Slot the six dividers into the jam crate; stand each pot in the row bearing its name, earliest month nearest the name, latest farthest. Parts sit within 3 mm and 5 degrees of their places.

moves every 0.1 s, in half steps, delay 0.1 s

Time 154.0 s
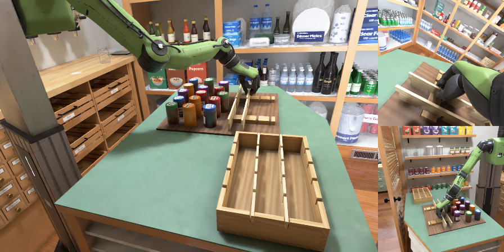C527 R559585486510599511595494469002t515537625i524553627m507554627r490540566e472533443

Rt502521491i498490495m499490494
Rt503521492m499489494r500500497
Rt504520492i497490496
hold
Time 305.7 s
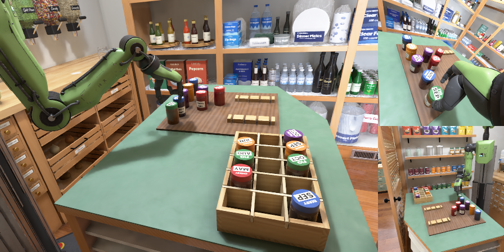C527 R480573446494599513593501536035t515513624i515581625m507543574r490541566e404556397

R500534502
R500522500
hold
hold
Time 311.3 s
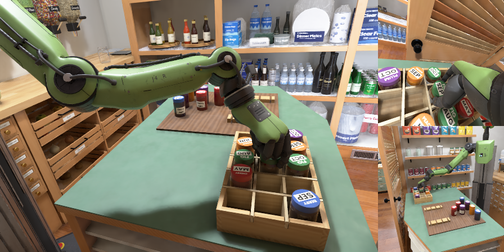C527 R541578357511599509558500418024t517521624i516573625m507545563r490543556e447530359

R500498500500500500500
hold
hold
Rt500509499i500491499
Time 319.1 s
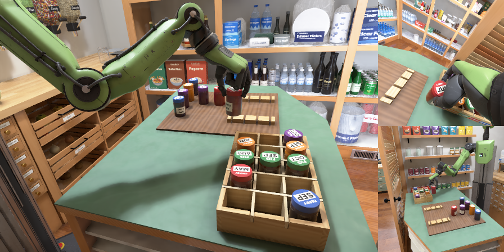C527 R530556404506599513591500458022t516522624i515574626m507544563r490543556e443538377

R530498397498540500500
R530496397498540500500
R530498397500540500500
R532498393500538500500
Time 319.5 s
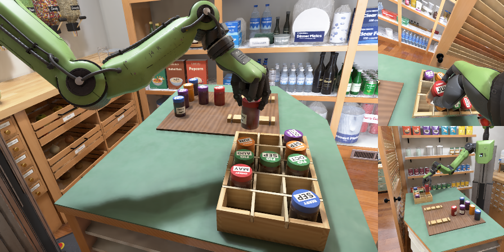C527 R537557383509599511575500434022t516522624i515574626m507544563r490543556e447533367

R534498390498536500500
R534498388498534498500
R532498389500532498500
R530498393500526498500
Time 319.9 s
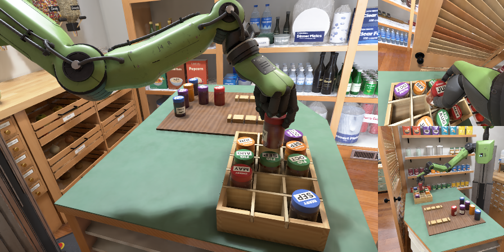C527 R544557360512599508556500417022t516522624i515574626m507544563r490543556e452525361

R529496399498518500500
R523498420498510500500
R515496446500506498500
R506498475
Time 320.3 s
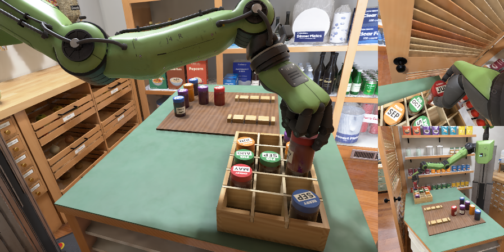C527 R550557341512599506545500411022t516522624i515574626m507544563r490543556e457516358

R499496492
hold
hold
hold
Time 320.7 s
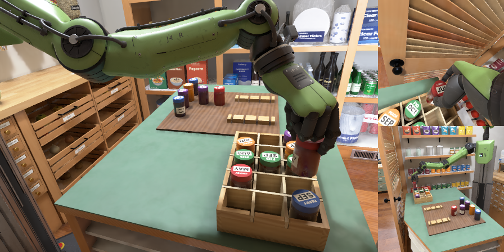C527 R550557339513599506545500411022t516522624i515574626m507544563r490543556e458515357

hold
R498516502498496500500
R498538502498492500500
R498566502498488500500
R498578502498484498500
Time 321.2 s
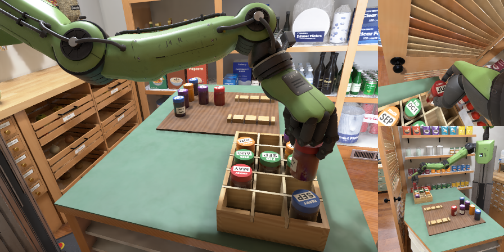C527 R550561339512599505547499412022t516522624i515574626m507544563r490543556e457516357

R498578502498484498500
R498564502500486498500
R500542500500490498500
R500524500
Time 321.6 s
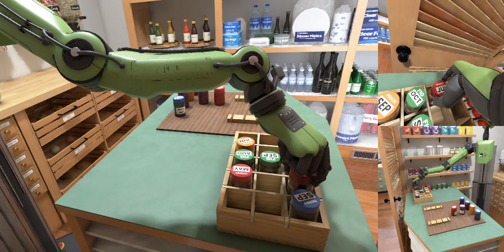C527 R550576339512599506556498417022t516522624i515574626m507544563r490543556e455520359

R500510500500498500500t503516497m500501500
hold
hold
Rt501512497i501487497
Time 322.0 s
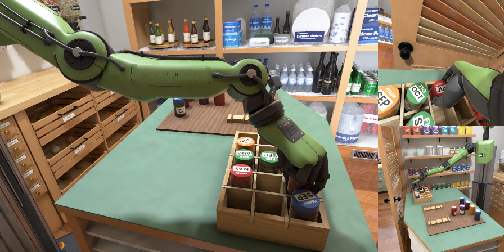C527 R550580339513599506558498419023t516522624i515574626m507545563r490543556e456520360

Rt500504499i500496499
Rt499499500i500501500
Rt499498500i500502500
Rt500497500i501503500
R500498500t500496500i500504500
R500486500500502500500t499493500i500506500m500499505r500499504
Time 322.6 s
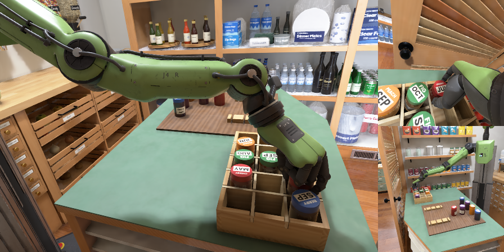C527 R550580339512599506558498419027t516519624i516577625m507545563r490543556e456520360

R500472502500506500500i499503500m500498507r500499505
R498458504500508500500i500501500m500498507r500499505
R497450512500508500500m500500506r500499505
R494456541500500500500m500500504r500499505
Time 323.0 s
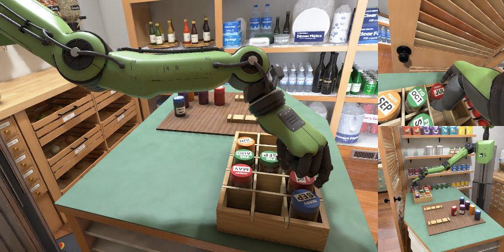C527 R550573340513599505555498416034t515513624i515581625m507543570r490541561e455520359

R489470571498490502500m500500503
R483486598498478502500
R482492610498470502500
R481500616498464502500
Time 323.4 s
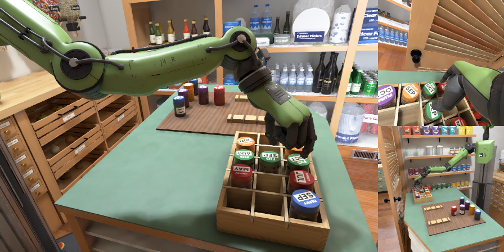C527 R547568355512599506563497422035t515512624i515581625m507543574r490540565e452524360

R483502616498462504500
R485504616498460504500
R487504614498460502500m500500501
R484504610498460502500
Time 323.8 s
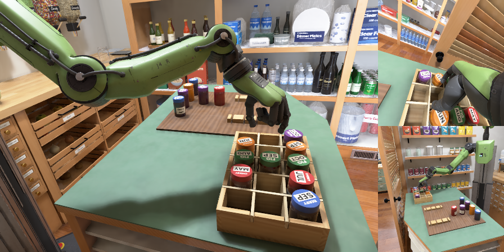C527 R543568379507599507582498443035t515512624i515581625m507543574r490541566e449531366

R484504608498460502500
R484502610498460502500
R484502610498458502500
R484504610496458502500
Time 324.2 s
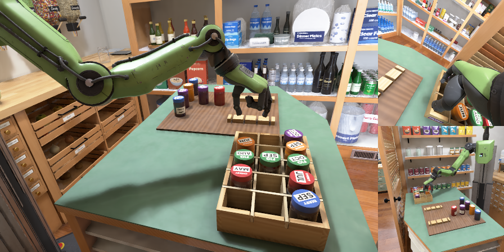C527 R540568401504600507595499469035t515512624i515581625m507543574r490541566e447535376

R484504610496460500500
R484502610498460500500
R482504612498460500500
R481504614496460500500
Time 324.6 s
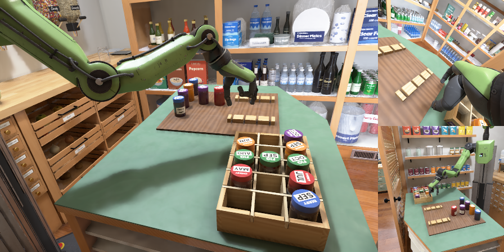C527 R537569423501600505600499498035t515512624i515581625m507543574r490541566e446537389

R481502616496460500500
R481502618496460500500
R479502620498462500500
R479502619498462500500
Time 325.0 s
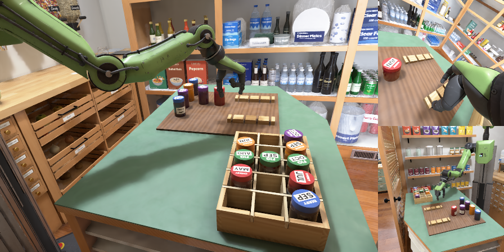C527 R533570447500600502596500527035t515512624i515581625m507543574r490541566e446534403

R479502619498464498500
R481504616498466498500
R480504610498470500500
R484500586500478500500
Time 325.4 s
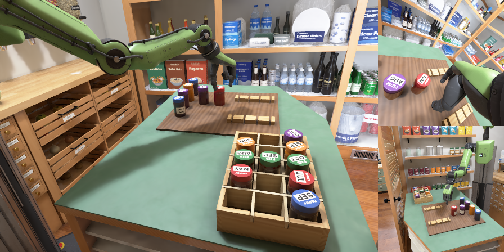C527 R529571471500600500586500550035t515512624i515581625m507543575r490541566e446527417

R489500557500486498500
R494500527
R497498510500498500500
hold
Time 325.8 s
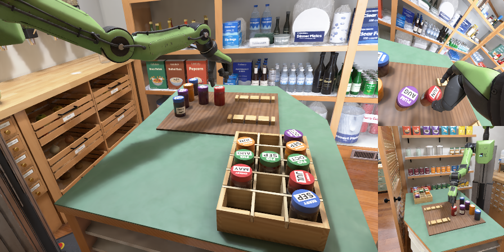C527 R528571481500600500581500558035t515512624i515581625m507543575r490541566e448520425

hold
R500522500
R498542500
R498546498
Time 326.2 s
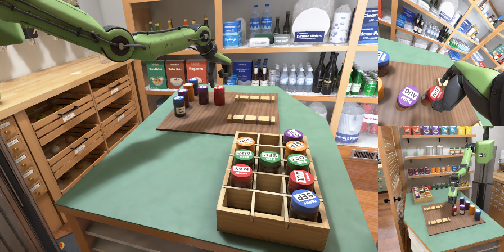C527 R527574481500600500581500558035t515512624i515581625m507543575r490541566e448520425

R500532500
R502516500
hold
R500500500
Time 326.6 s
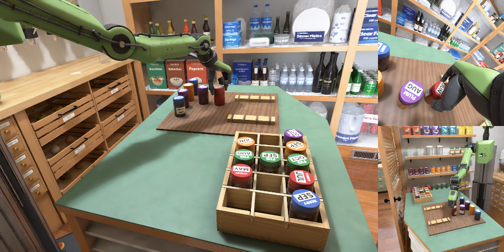C527 R527579481500600500581500558035t515512624i515581625m507543575r490541566e449519425

hold
Rt500504500i500496500
Rt500505500i500495500
Rt500505500i500495500
Rt500504500i500495500
Rt500504500i500495500
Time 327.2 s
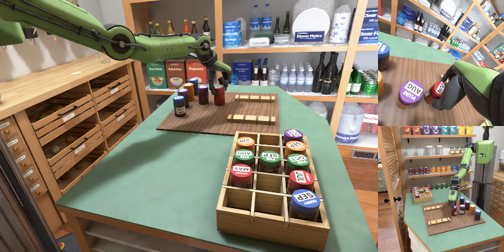C527 R527579481500600500581500558028t515517624i515577625m507543575r490541566e449519425

Ri500495500
Rt499500500i500499500
Rt500506499i501493499m500500499
Rt500513498i501487497m500500497r500500497
Rt502517497i502483496
